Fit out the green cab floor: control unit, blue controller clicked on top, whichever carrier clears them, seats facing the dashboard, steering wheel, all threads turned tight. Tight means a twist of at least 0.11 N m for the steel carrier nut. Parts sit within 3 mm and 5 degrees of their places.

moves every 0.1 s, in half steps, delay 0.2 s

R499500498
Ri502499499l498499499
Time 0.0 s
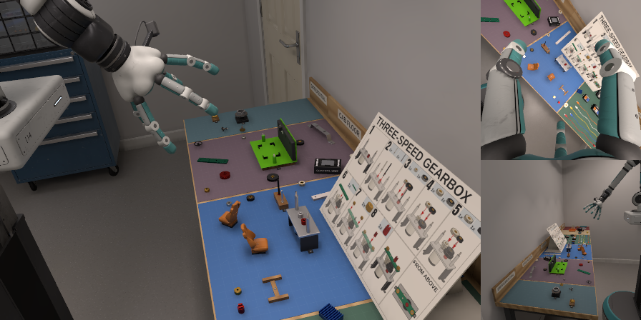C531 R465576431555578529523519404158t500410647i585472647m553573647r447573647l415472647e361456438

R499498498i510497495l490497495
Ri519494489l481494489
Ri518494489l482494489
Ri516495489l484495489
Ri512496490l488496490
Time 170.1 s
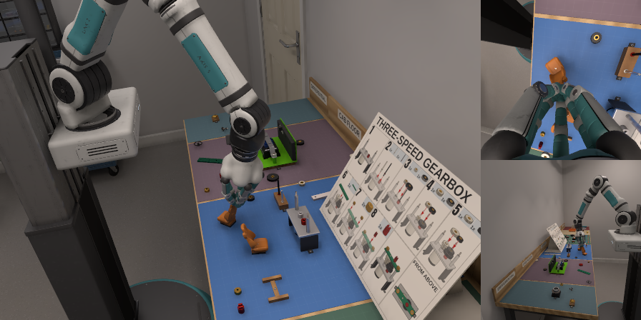C531 R483653458478596517578528443002t500489647i506497646m506506651r496505650l493497646e443510473

R493512503t500526482i472511474m472465468r525466469l529511474
R496504501t500533474i464513462m467457453r530459454l537514462
R498498501r529459455
R500492500l537514463
R501486497r529461456
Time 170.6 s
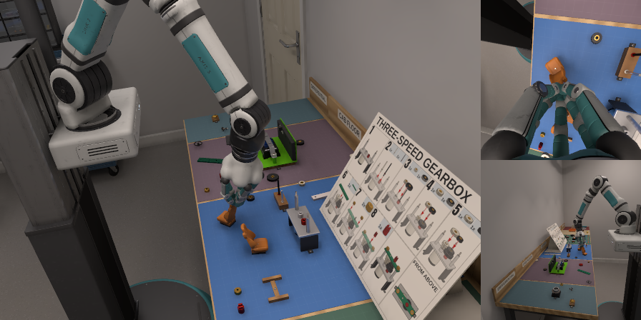C531 R483653458478596517578528443000t500489647i506496646m507505651r497504649l494496646e443510473

R499486498t500529478i468512468m470463460r526464462l533513468
R496488500t500513489i485507485m483481481r513482482l515507485
R494490502t500494497i509499498m500505494r495507497l492499498
Rt500486499i518496501m508515495r487518499l483496501
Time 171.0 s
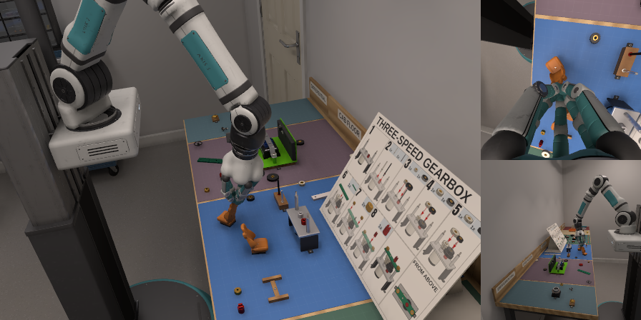C531 R483651457478596517578528443000t500489647i506496646m506505651r497504650l494496646e441509473

Rm508514496r489515497
Rm507511499
R497500499t500497501
hold
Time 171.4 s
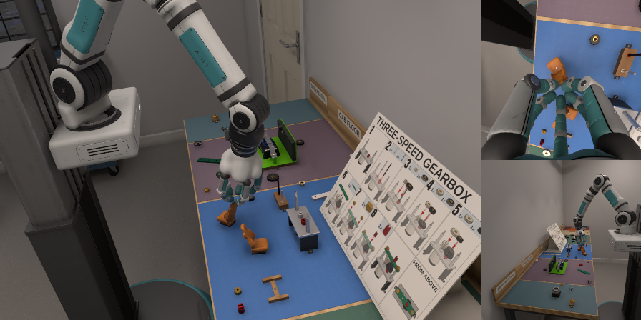C531 R483650458478596517578528443028t500477646i520493646m512517646r488517647l480493646e441509474

hold
R493514503498500501500
R487530505
R486532508
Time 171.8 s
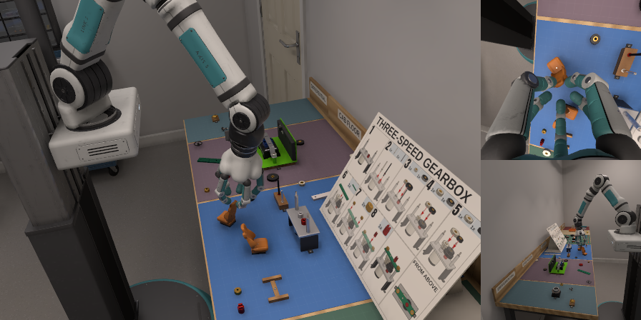C531 R482651458478596516578527443034t500475647i523492646m515520646r485520646l477492647e441509474

R490524506
R493512503
hold
hold
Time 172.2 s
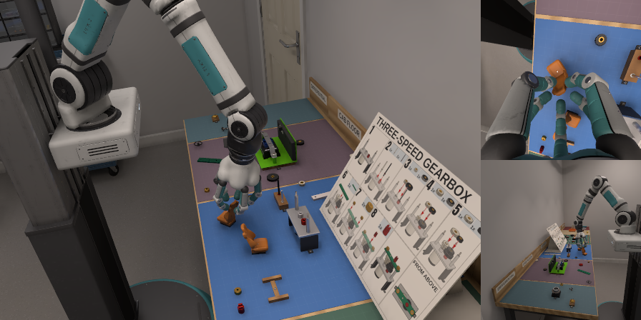C531 R480657459477596516578528443034t500475647i524492646m515520646r485520646l477492647e444511473

hold
Rt500501500
Rt500504500i497501500m498497500r502498500l504501500
Rt500505500i495501500m497496500r502497500l505502500
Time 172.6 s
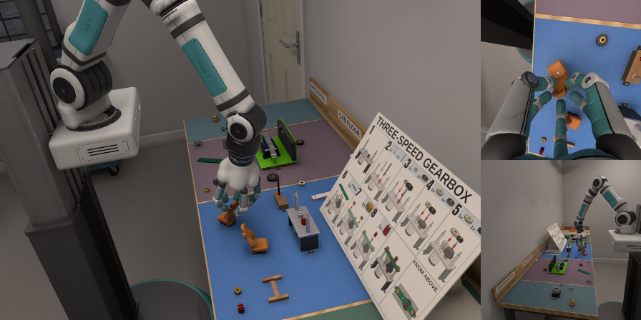C531 R480657459478596516578527443034t500475647i524492646m515520646r485520646l477492647e444511473

Rt500505500
Rt500505500i495502500m497496500r502497500l505502500
Rt500505500i495502500m497496500r502497500l505502500
Rt500505500i495502500m497496500r502497500l505502500
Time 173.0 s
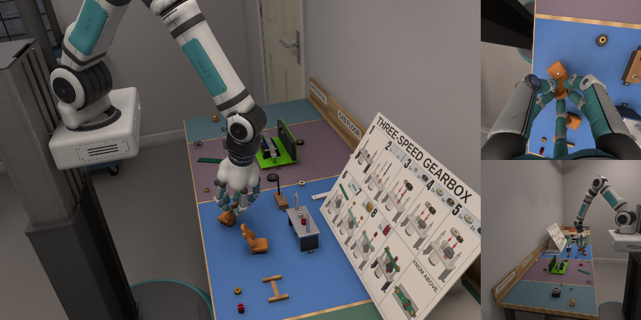C531 R480657459478596516578527443024t500482647i518494647m512516647r488517646l482494647e444511473

Rt500505500i495502500m497496500r503497501l505502500
Rt500505499i500500499m500500499r503496500l501500499
Rt500505500m501500499r500500499
Rt500505500r499500499
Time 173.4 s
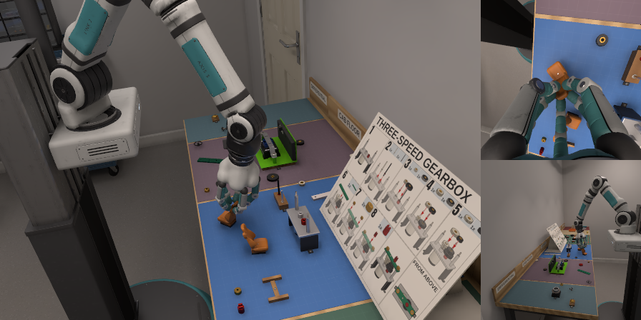C531 R480657459478596516578527443016t500488646i517494647m510514647r490515647l485494647e444511473

Rt500504500
Rt500505500l500501500
Rt500501499i498501499m499498499r501498499l501501499
Rt500508494i487505493m492489493r508489493l513505493
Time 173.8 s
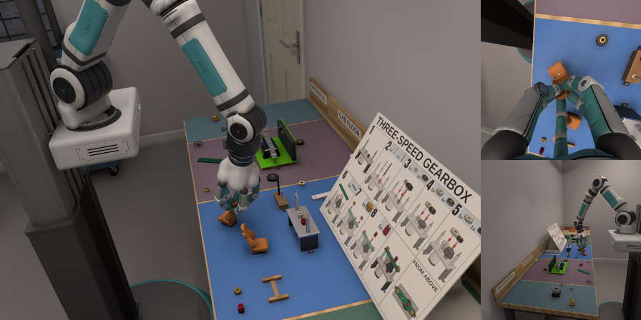C531 R480657459478596516578527443014t500492647i517494646m510515646r489516646l484494646e444511473

Rt500517487i475509483m485478483r515478483l525509482
Rt500524481i467512473m480472473r520471473l533512472
Rt500522483r516474477l530512474
Rt500516488i478508483m487478482r511479484l523509482
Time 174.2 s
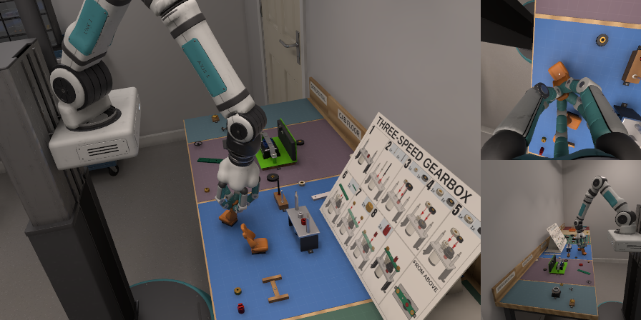C531 R480657459478596516578527443005t500496644i510496643m507512644r494512643l490496644e444511473

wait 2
R500470504503490497500r510479484
R501444513505474492500
R506440543509448484500
R512450575513422478500t500516489m488477482
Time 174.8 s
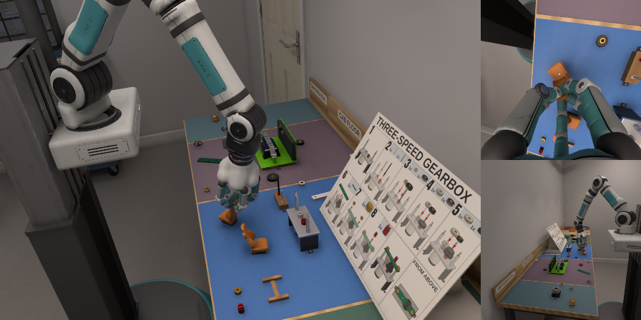C531 R481651460479597516583526451005t500496644i510495643m507512644r494512644l490495644e440507475

R515462589514410475500t500517488i477509482m487475480r511477483l525510480
R514474585512408476500t500520485i474510478m485473476r513474479l528511476
R513480578510408477500t500522482i471511474m483470472r514472475l531512472
R511482573508406476500t500523480i469511471m482469470r515471473l532512470
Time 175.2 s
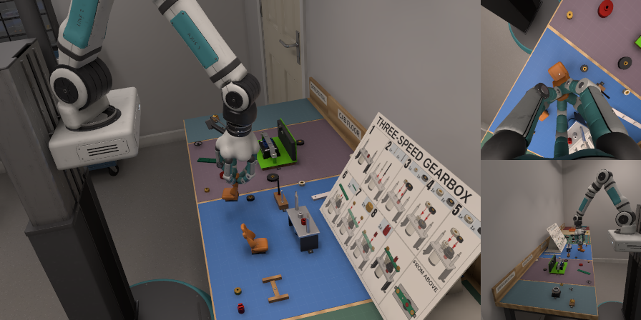C531 R484643475486598514599514503005t500496644i510495643m507512644r494512644l490495644e432501486

R511484571508406476500m483469470
R511486571506406476500i470511472
R512488568502406478500
R511490567500406478500
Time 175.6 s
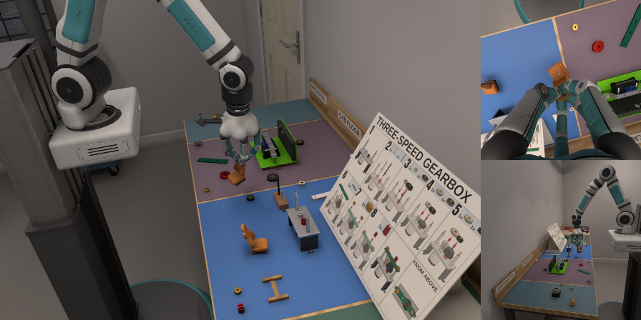C531 R487640493496599511568494573004t500496643i510495643m507512644r494512643l490495644e427498493

R511490567498406479500t501523481r514470474
R511490567496408478500
R511490567494408479500
R512490568492406480500
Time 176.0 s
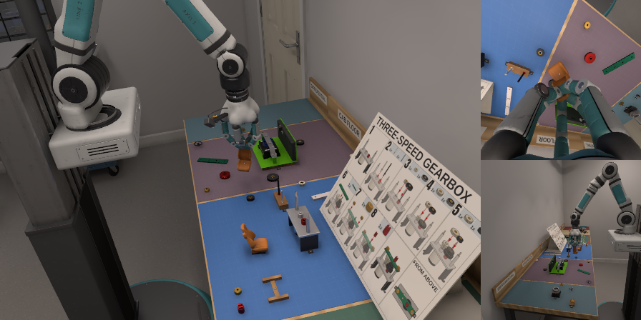C531 R490638506503600509512490599004t500496643i510495643m507512644r494512643l490495644e424496499

R512492570490406480500
R512492570488406481500t501523481m484468470r513470474
R511494573486406480500
R513494577484408481500
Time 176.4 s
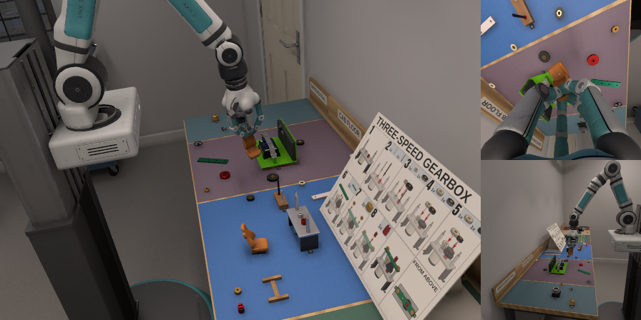C531 R493636521512599507444501583004t500496643i510495643m507512644r494512643l490495644e422496504

R513494583480408482500
R516494586480410482500
R514500585482420486500
R514504574485436489500
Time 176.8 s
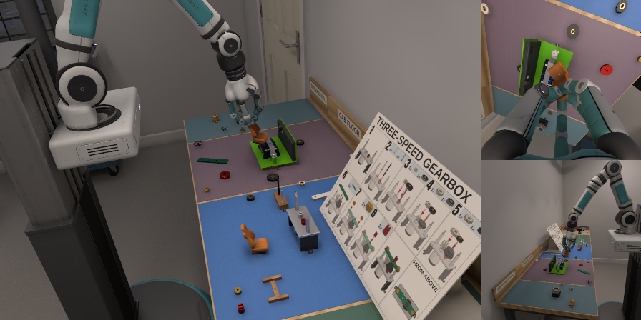C531 R498635541522597505404521518004t500496643i510495643m507511644r494512643l490495644e423497511

R507514546491460493500t501523481m485468470r512470475
R502522516496482495500
R498516501t501521483i472511475m487469473r510472478l529512473
Rt501516489i478509483m491474481r505477486l523509482
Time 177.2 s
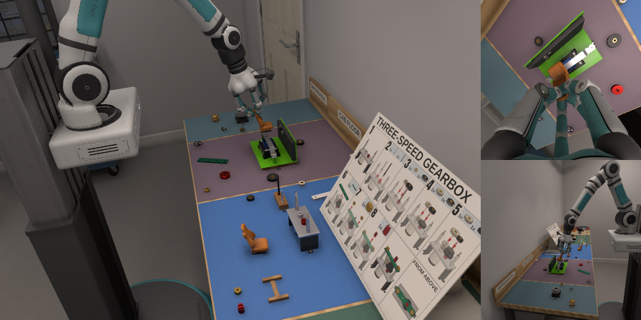C531 R500639552526596504405527484004t500496643i510495643m507511644r494512643l490495644e427500517

Rt501516489i479509483m492475481r504477486
Rt501516489
Rt501516488
hold
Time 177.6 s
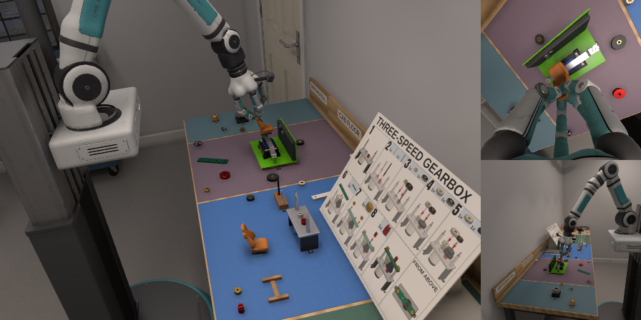C531 R500639553527596505405527484005t500495644i510495643m507511644r493511644l490495644e427500517

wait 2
R499498496
Rt501517488r503478486
R499498496t501517488m493474481
Rt501517488
Rt501517488
Rt501517488
Rt501517488
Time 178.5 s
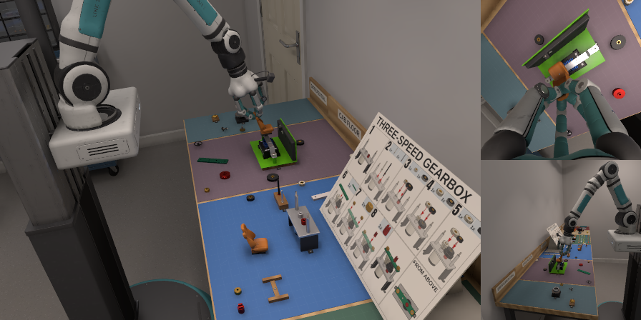C531 R500639552527596505405527484005t500495644i510495643m507511644r493511644l490495644e427500517

R498500501t501517488m493474482r502478487
R499502503500498500500t501517488
R498504501t501517488
R499504498t501517488
R499504496t501517488
R499504496t501517488r501478487
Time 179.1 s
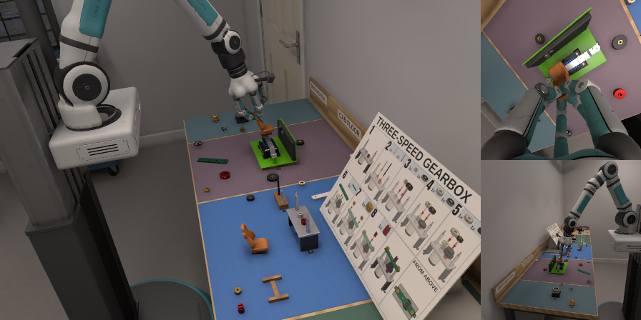C531 R500640553526596505405527483005t500495644i510495643m507511644r493511644l490495644e428501518

R497504499t501517488
R497502499t501517488
R499502498t501518487i477509481m493473480r502476486l525511480
Rt502521484i474511478m490470476r505474483l528512476
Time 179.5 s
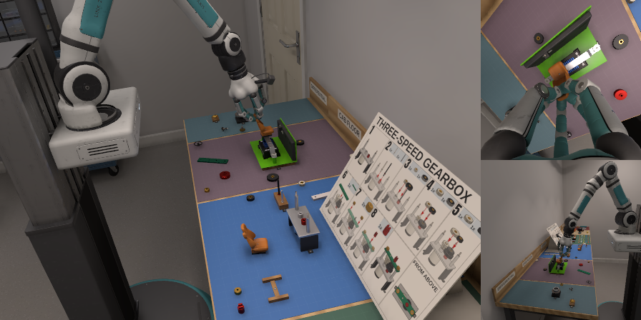C531 R500641553527596505405527483005t500495644i510495643m507511644r493511644l490495644e429501518

Rt502523481i471512473m488468472r507471479l531513471
Rt502524480i470512471m487467470r508470477l532513469
Rt502524480
Rt502524480
R499496498t502524480i470512472m488467470r507470478
R499490498t502524480
R499488498t502522482i472511475m490469473r505472481l529512473
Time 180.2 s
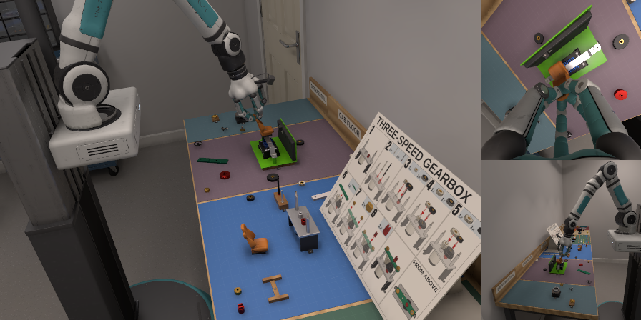C531 R500641553527596505405527483004t500496644i510495643m507511644r493511643l490495644e429501518

R499490496t502517488i478509483m495473481r499477488l523510481
Rt502517488i479509483m495474482r499478488l523510482
Rt502517488
Rt502517488
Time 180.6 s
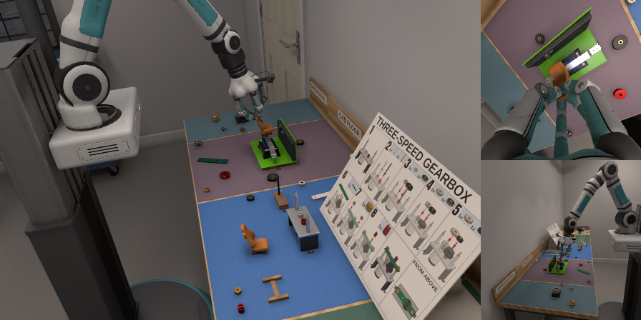C531 R500640553527596505405527483005t500495644i510495643m507511644r493511644l490494644e428500517

Rt502517488r499478488
Rt502517487
R497500499t502517488r498478489
R496504500t502517488m496473482
R496506500t502517488
R497506499t502517487
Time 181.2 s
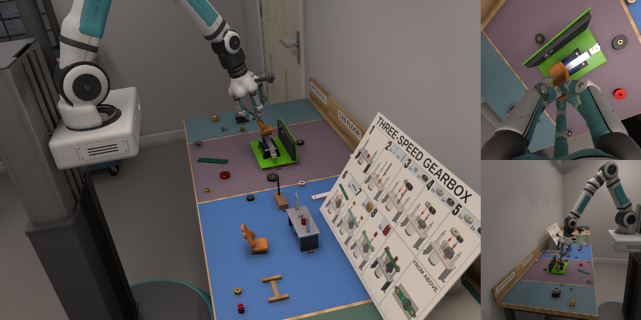C531 R500641553527596505405527483005t500495644i510494643m507511644r493511644l490494644e428500518

R499504498t502517487
R499504498t502517487
R499504496t502517487
Rt502517487m495474482
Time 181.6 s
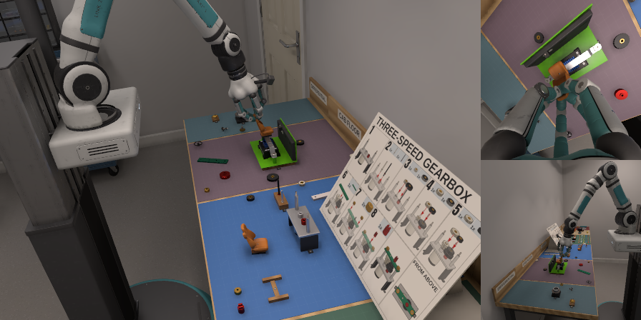C531 R500642553527596505405527483005t500495644i510494643m508511644r493511644l490494644e429501518

Rt502519486i477510481m494472480r499476487l525511479
Rt502518487i478510482m495473481r498477488l524511480
Rt502519486i477510481m494472480r499476487l525511479
Rt502521484i474511478m492470477r501474484l528512476
Rt502524481i471512473m490468472r504471480l531513471
R499502498t502525479i470512471m489467470r505470478l532514469
R502508499t502525480r505470479
R504514500t502525480m489467471r504470479
R506518500t502525480i470512472
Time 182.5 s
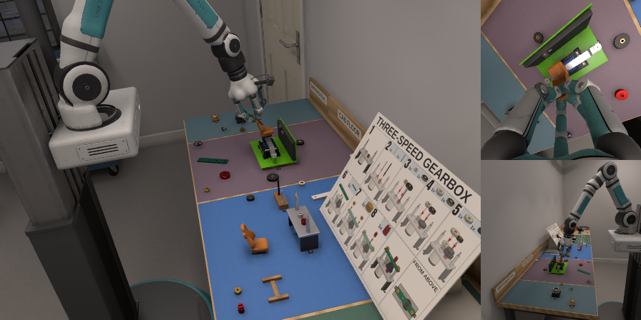C531 R500642553527596505405527483004t500495644i510494643m507511644r493511643l490494644e429501519

R508522499m480472471r519473472
R511528500
R511530500
hold
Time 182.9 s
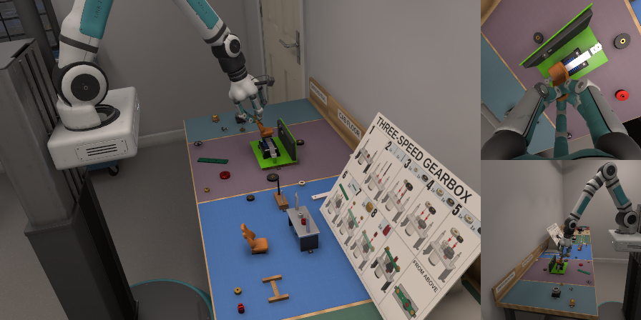C531 R500643553527596505405527483004t500496643i510495643m506512644r495511643l491495643e430502519

R507524502
R503518501
R500510500
R498504501
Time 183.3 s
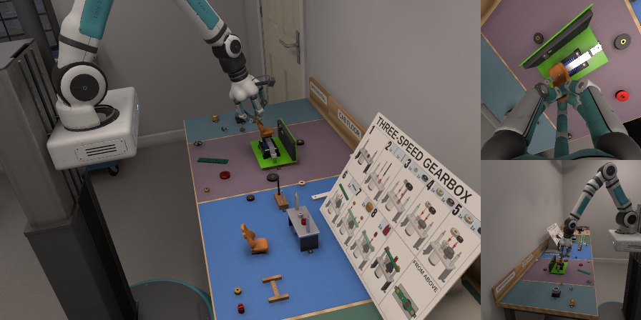C531 R500643553527596505405527483004t500496643i510495643m506512644r495512643l491495643e430502519

R498502501
R498502501
hold
hold
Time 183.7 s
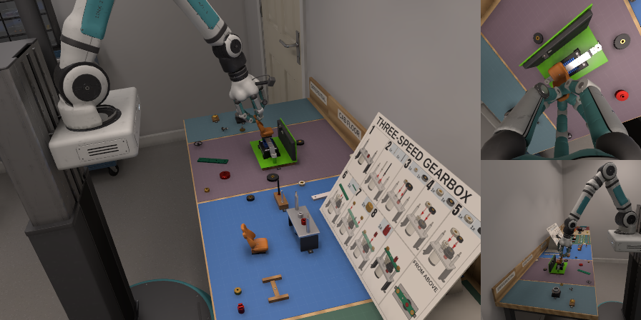C531 R500643553526596505405527483004t500496643i510495643m506512644r495512643l491495643e430502519

R496498500
R496496500
R496494500
hold
hold
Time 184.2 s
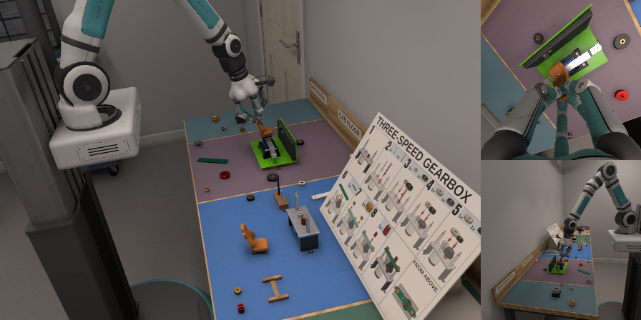C531 R500642553526596505405527483004t500496643i510495643m506512644r495512643l490495643e429501518

R496498500
Rt500518486i476509480m485477479r514478480l525510479
R496500500t500507495i491503494m494491494r505492494l509504494
Rt500499500i500500501m500500501r500500501l500500501
Ri501500500m500501500r500501500l499500500
hold
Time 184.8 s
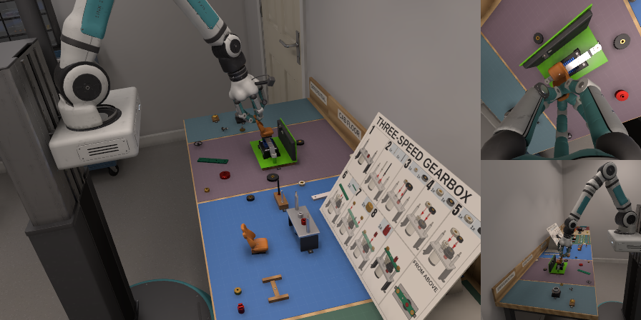C531 R500642553527596505405527483006t500495644i511494644m507512645r494512644l489494644e429501518

Rt500499499i500501498m500501499r499501499l500501498
Rt500490501i506500500m504504500r494505501l495500500
Rt500485502i511499502m507508501r491508502l490499501
Rt500484503i512499503m508508502r489511503l489499502
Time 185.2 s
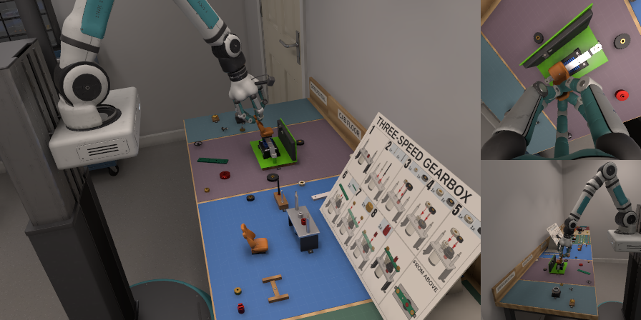C531 R500643553527596505405527483011t500492644i514493644m509514645r493514644l486493645e429501519

Ri512499503m505506502r493507502l490499502
Rt500495501i509499502m502502501r497503501l496499501
Ri503499500r500499500l499500500
R497494497500502500500t500499500i499500500m499499500r501498500l501500500
